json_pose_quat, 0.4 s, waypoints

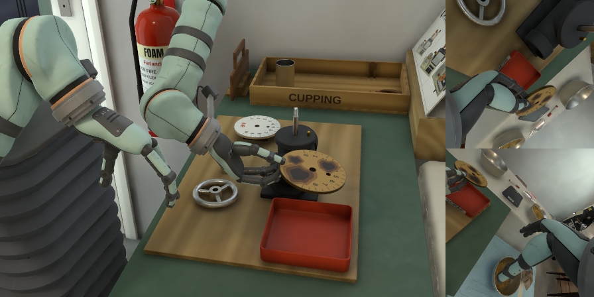R 428 -179 236, 0 0 -100, 100 0 0, 81, tips 13 -10 103, 18 89 104, 3 90 105. L 544 55 151, 99 17 2, -1 -1 100, 0, tips 13 -33 104, 19 -45 105, 4 -46 105. Base. Camera 742 -618 599, -35 79 -51, 92 38 -5
{"right": {"position": [0.428, -0.179, 0.236], "rotation": [0.001, -0.707, -0.707, 0.001], "gripper": 0.081, "thumb": [0.013, -0.010, 0.103], "index": [0.018, 0.089, 0.104], "middle": [0.003, 0.090, 0.105]}, "left": {"position": [0.544, 0.055, 0.151], "rotation": [0.458, 0.453, 0.536, 0.546], "gripper": 0.000, "thumb": [0.013, -0.033, 0.104], "index": [0.019, -0.045, 0.105], "middle": [0.004, -0.046, 0.105]}, "base": [0.000, 0.000, 0.000]}

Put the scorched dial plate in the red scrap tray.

{"left": {"position": [0.550, 0.042, 0.102], "rotation": [0.428, 0.483, 0.569, 0.510], "thumb": [0.017, -0.061, 0.089], "index": [0.016, -0.028, 0.096], "middle": [0.004, -0.038, 0.100]}}
